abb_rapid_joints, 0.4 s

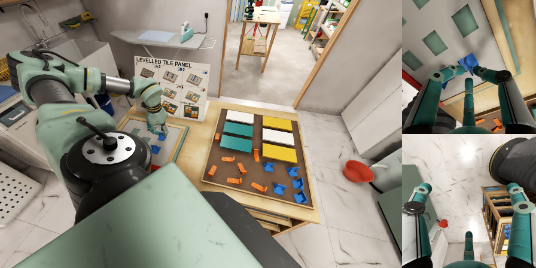R joints -9 101 12 115 -113 107 82, 345 -476 268, 0 0 -100, 0 100 0, 142, tips 0 -82 147, 71 41 147, -71 41 147. L joints 69 101 -99 113 -121 72 30, 249 562 71, 1 4 -100, 82 57 3, 19, tips 0 17 147, 15 -9 147, -15 -9 146. Torso joints 491. Base. Head 50 50. Camera 73 59 642, 42 49 -77, 76 -65 0
T_ROB_R: MoveAbsJ [-8.6,101.0,12.0,114.6,-112.9,107.2,82.3], vmax, fine, tool0;
T_ROB_R: g_MoveTo 142.1;
T_ROB_R: Set_thumb [0.0,-81.8,146.7];
T_ROB_R: Set_index [70.7,40.8,146.7];
T_ROB_R: Set_middle [-70.7,40.8,146.7];
T_ROB_L: MoveAbsJ [69.5,100.7,-99.4,112.7,-121.4,72.1,29.8], vmax, fine, tool0;
T_ROB_L: g_MoveTo 18.9;
T_ROB_L: Set_thumb [0.0,17.3,146.5];
T_ROB_L: Set_index [15.3,-9.0,146.7];
T_ROB_L: Set_middle [-15.0,-8.8,146.3];
Set_torso [490.9];
Set_base [0.0,0.0,0.0];
Set_head [49.5,49.8];

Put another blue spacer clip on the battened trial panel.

T_ROB_R: MoveAbsJ [-8.9,101.1,12.2,114.5,-112.7,107.0,82.3], vmax, fine, tool0;
T_ROB_L: MoveAbsJ [69.9,92.4,-94.3,120.1,-127.3,81.6,43.7], vmax, fine, tool0;
T_ROB_L: g_MoveTo 19.1;
T_ROB_L: Set_thumb [0.0,17.6,146.5];
T_ROB_L: Set_index [15.6,-9.6,146.7];
T_ROB_L: Set_middle [-15.0,-9.1,146.3];
Set_head [49.4,49.8];
